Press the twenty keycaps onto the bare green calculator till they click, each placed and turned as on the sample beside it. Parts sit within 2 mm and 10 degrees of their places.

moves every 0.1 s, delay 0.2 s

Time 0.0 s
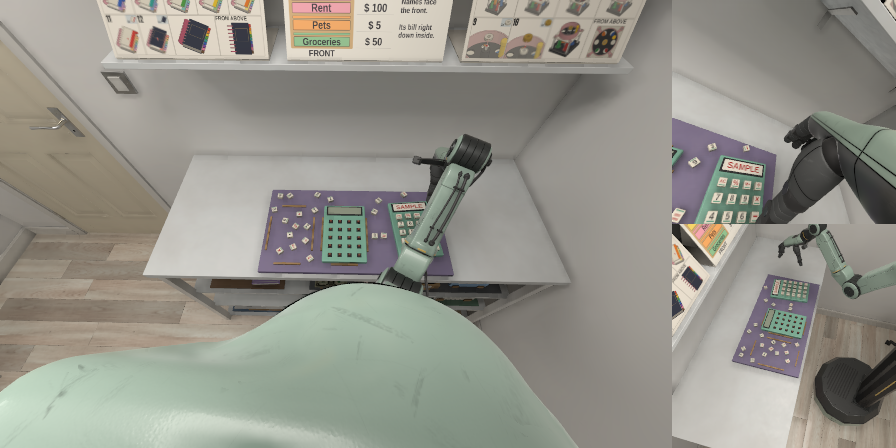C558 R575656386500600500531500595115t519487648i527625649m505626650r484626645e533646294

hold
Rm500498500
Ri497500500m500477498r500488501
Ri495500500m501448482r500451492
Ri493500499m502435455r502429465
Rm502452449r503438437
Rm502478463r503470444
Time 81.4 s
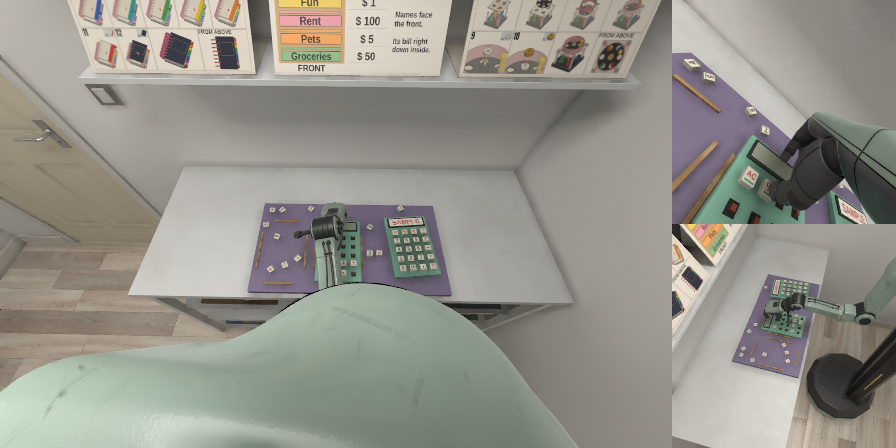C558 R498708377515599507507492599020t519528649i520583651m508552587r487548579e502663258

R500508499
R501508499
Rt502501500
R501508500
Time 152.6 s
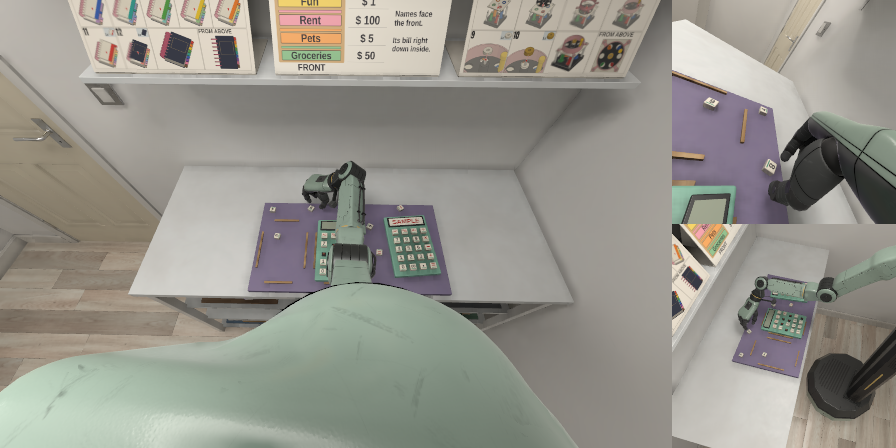C558 R479710406492600504413491549021t519528649i520584650m508552590r487548580e507641310

R494514501t500501500i500499500m499500500
R499512501t500504500i500496500
R501508501t500506500i500494500
R500504500t500510500i501491500
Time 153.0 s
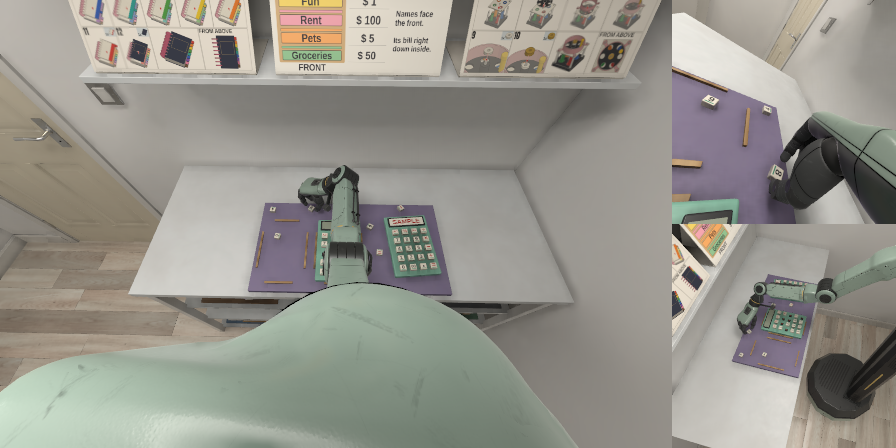C558 R474716407493600504413492549017t519531649i520582650m508552589r487548580e505640311

R500502499t499503499i500497499m501500500
Rt500510498i501492498m501500498r500500498
Rt501515496i502487496m501500496r500500496
R500497500t501517495i502486496
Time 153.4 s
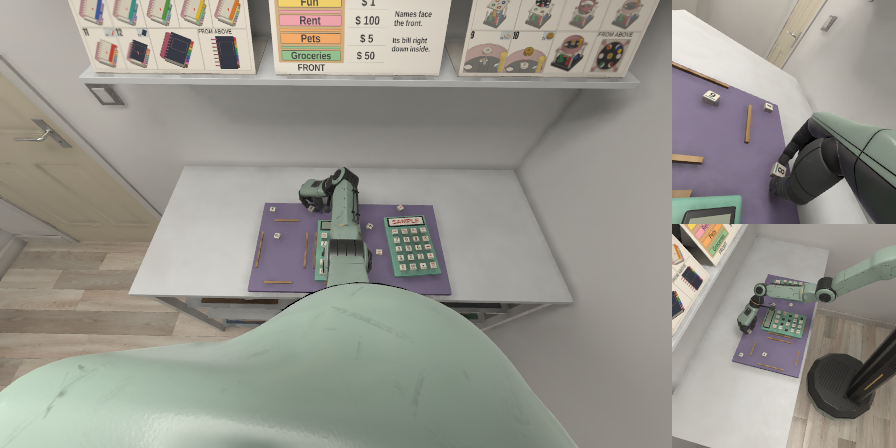C558 R474718407493600504413492549011t520534649i521576650m507552589r487548580e505639312

R500491500t501516496m500500496r500500496
R500479500m500500496r500500497
R500471499501499500500i502487496m500500496r500500497
R504474492500496500500m500500496r500501497
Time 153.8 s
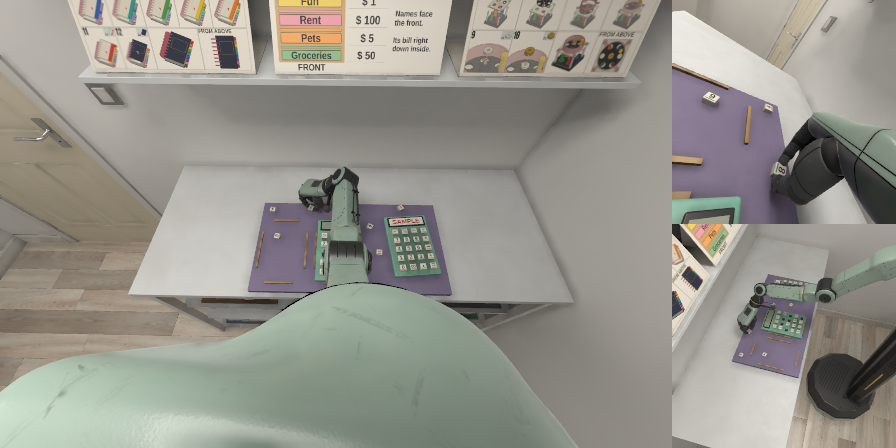C558 R474716407493600504413492549006t519538648i521573649m508552585r487548576e505640311

R509481484499492500500
R515489473499490501500m500500496r500501497
R520495463500490501500
R522498458500490500500t502514496m500500497r500501497
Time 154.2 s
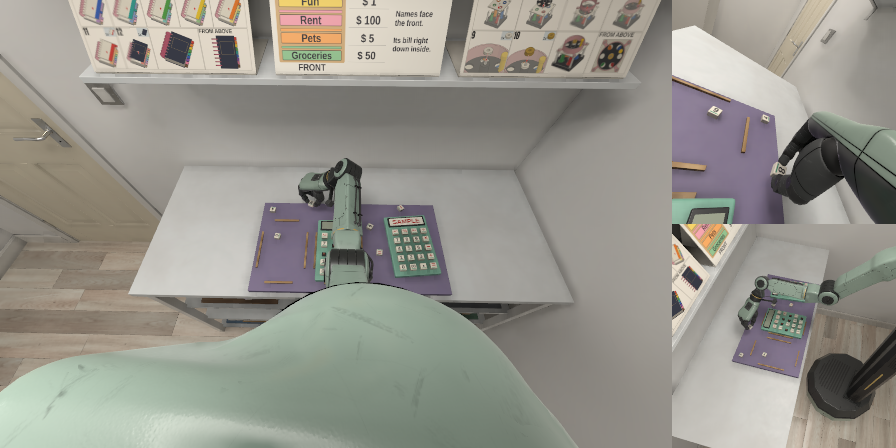C558 R476705403493600505410492544006t519538648i521573649m509552581r487549572e506643307

R522499457499490500500m500501498
R522501457498490500500
R523502458498490500500m500501499r500501499
R523503458499489500500
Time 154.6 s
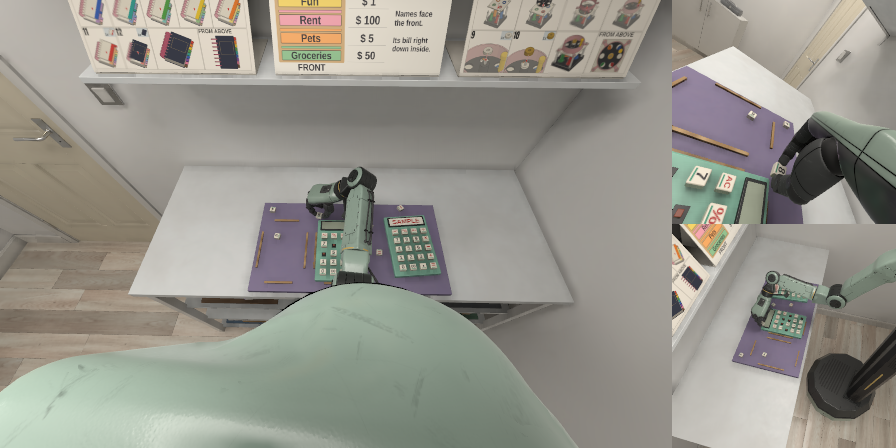C558 R484704389492600505406491531006t519538648i521573649m509553577r487550569e509651294

R521505459499489500500
R516509468498490500500
R511511479498491500500
R505508490499494500500
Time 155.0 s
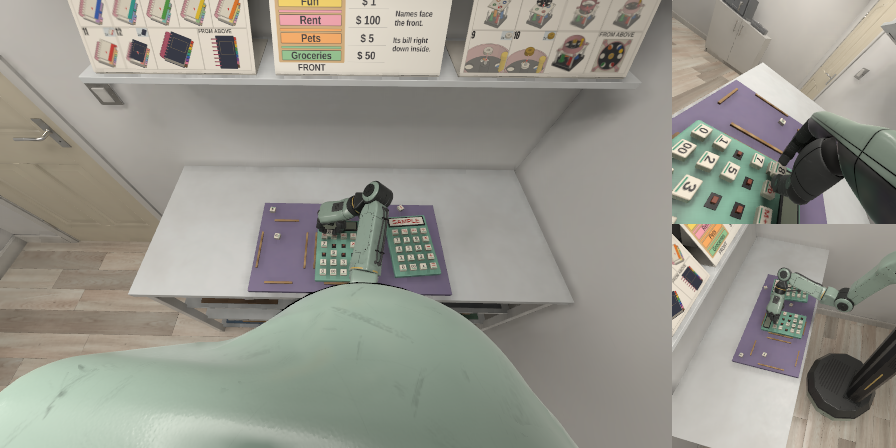C558 R494705368491600504402491515007t519538648i521573649m509554576r487551568e511656283

hold
R500501500499499499500
hold
hold
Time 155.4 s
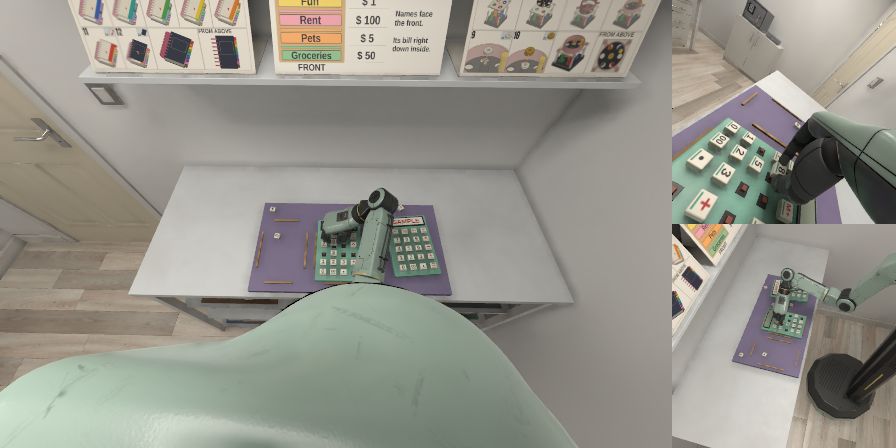C558 R497708362491600502401491506007t519538648i521573649m509554576r487551568e512657281

R501504500499499500500
R501508500
R501508500499499500500
R501507500t502511497i502490497
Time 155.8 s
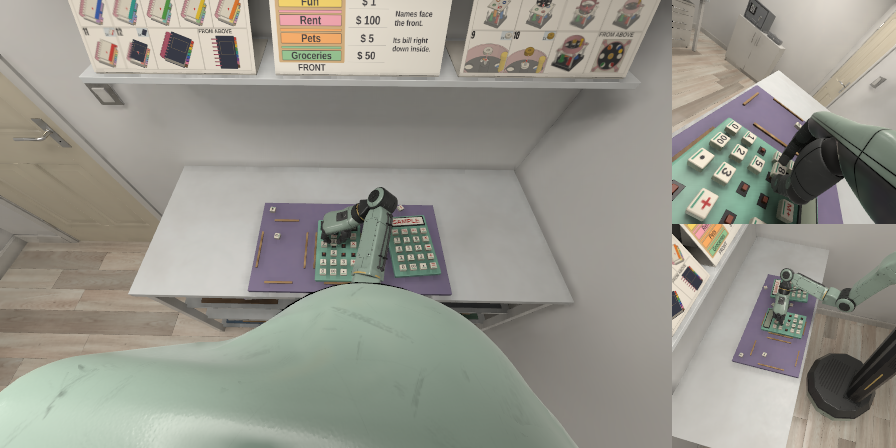C558 R497708362491600501400491505007t519538648i521573649m509554576r487551568e512656282

Rt501504499i501497499
R500500500t500499500i500501500
hold
R500499500t500499500
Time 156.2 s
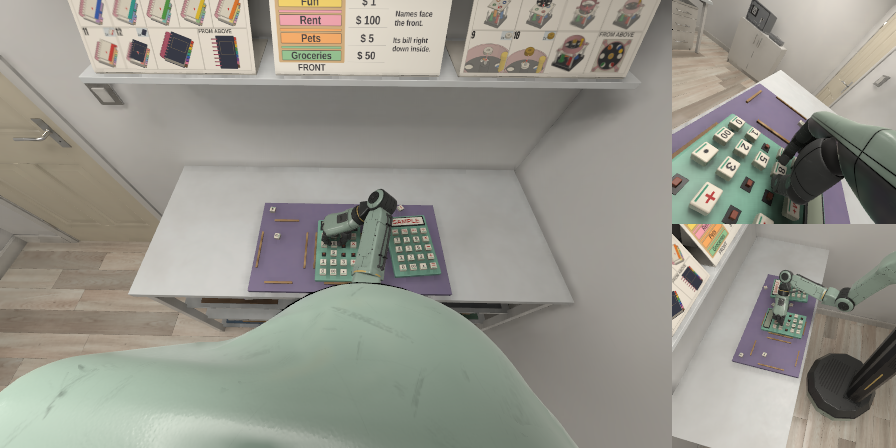C558 R498711362491600500400491504007t519538648i521574649m509554576r487551568e513656283

R501498500i499501500
R501497500t500497500i499503500
R499491500t500493500i499507500m500499503r500499503
R495487501i499507500m500497505r500498507
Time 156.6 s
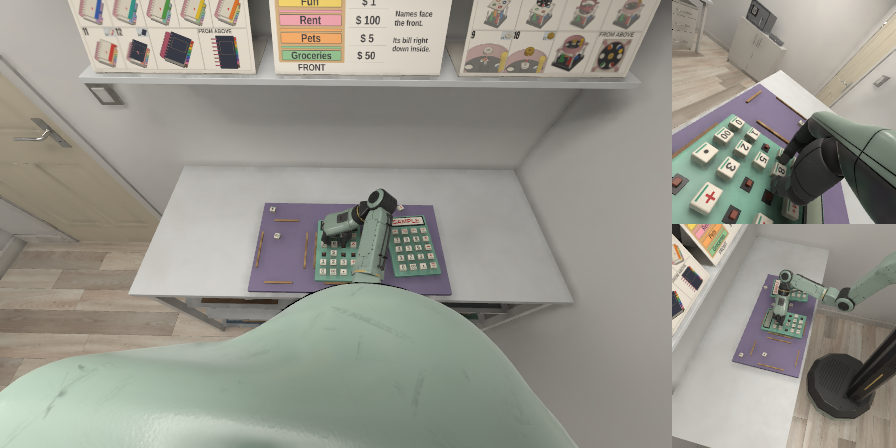C558 R498711362491600500400491504010t519536649i521575649m509554576r487551568e513656283

R486492502t500496500i499504501m499499508r500497508
R479499504m499499508r500498508
R485506503m499501507
R495509501m500501505r500500503
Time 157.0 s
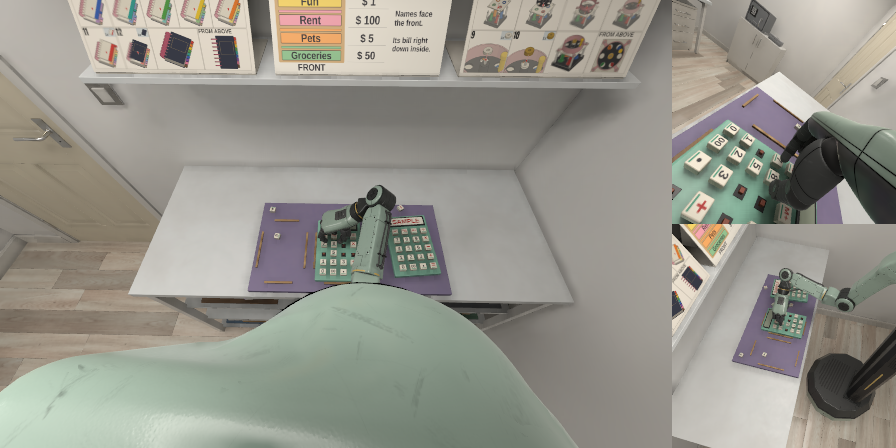C558 R495707363492600500400492504019t519529649i520582650m508551581r487549574e511656283

R498502500i500500499m500500503r500500502
R497498499m500501502
R497502500t501501500
R498507500
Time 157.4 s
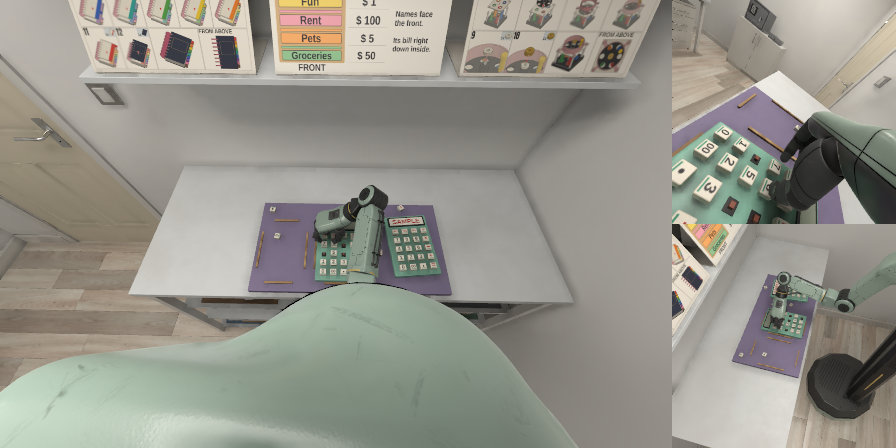C558 R491709363492600500400492504020t519529649i520582650m508552588r487548579e510656283

R500507500
Rt500501500
hold
hold
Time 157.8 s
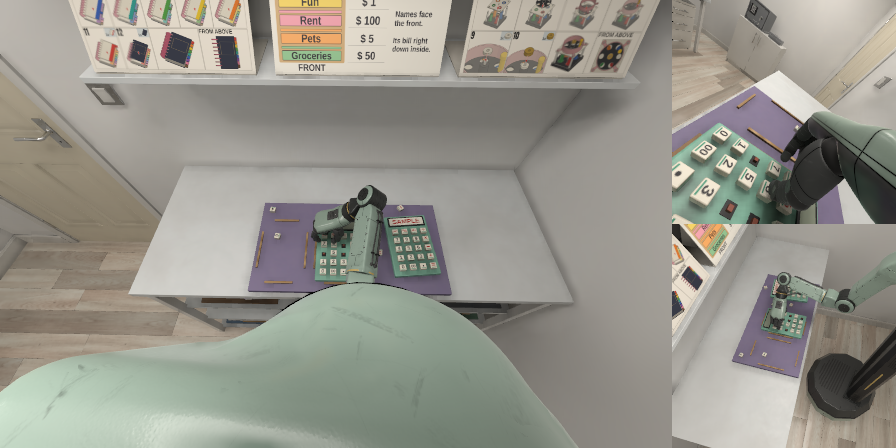C558 R490709364492600500400492504019t519529648i520583650m508553589r487548580e510656284

R499499499
R497492499t500498501i500501501
R491488503500502502500t500498501
R482489505500504501500t500499500
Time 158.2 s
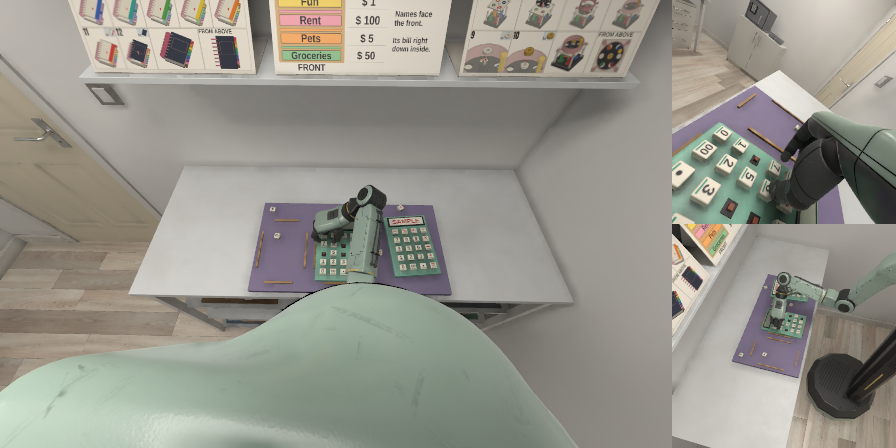C558 R490709363493600500400493504019t519530648i520583650m508553589r487548580e510656283

R467493509500505500500
R455496512501505500500
R450498514501505500500
R449500514500505501500
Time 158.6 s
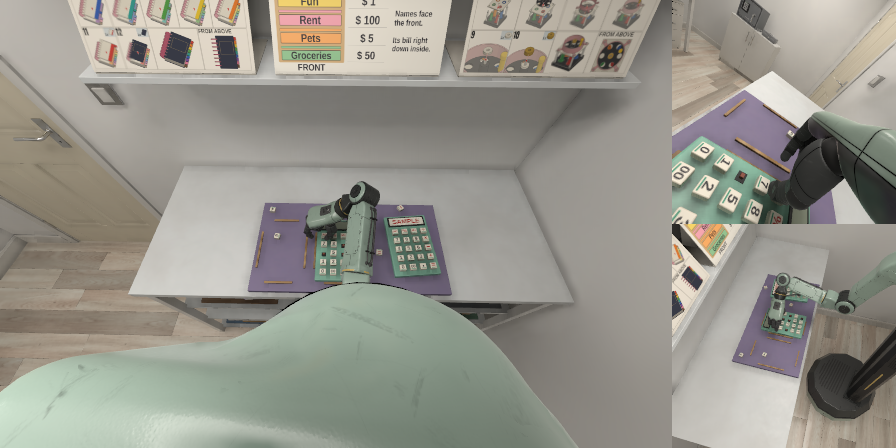C558 R482704366492600500401492509021t520528649i520584651m508553589r487548580e507656283

R449501514500505501500
R452504513501505501500
R462512510501505501500
R475519507501504501500
